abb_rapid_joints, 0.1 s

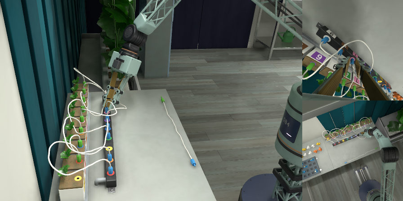R joints 18 52 90 52 32 -101, 983 -158 891, 38 32 -87, -65 76 0, 24. Torso joints 133. Base. Camera 1007 1041 1583, -16 -86 -49, -99 16 4
MoveAbsJ [17.9,51.9,89.8,51.7,32.4,-101.4], vmax, fine, tool0;
g_MoveTo 24.0;
Set_torso [132.6];
Set_base [0.0,0.0,0.0];

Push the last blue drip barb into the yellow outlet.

MoveAbsJ [19.2,49.1,92.3,53.5,33.3,-100.0], vmax, fine, tool0;
Set_base [-0.1,0.0,0.0];
